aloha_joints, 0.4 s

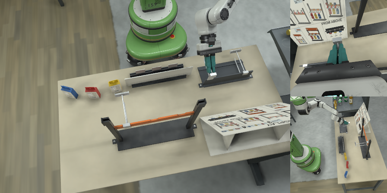R joints -80 70 111 121 -16 -53 115, 809 90 961, 78 -1 -62, -1 -100 0, 8. Torso joints 538. Base. Camera 1240 -252 1842, -38 3 -92, 19 98 -5
[-1.398, 1.222, 1.938, 2.120, -0.287, -0.919, 2.014, 0.09, 0.538, 0.000, 0.000, 0.000]

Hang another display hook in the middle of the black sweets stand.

[-1.133, 1.135, 1.786, 2.110, -0.287, -1.171, 1.986, 0.00, 0.538, 0.000, 0.000, 0.000]
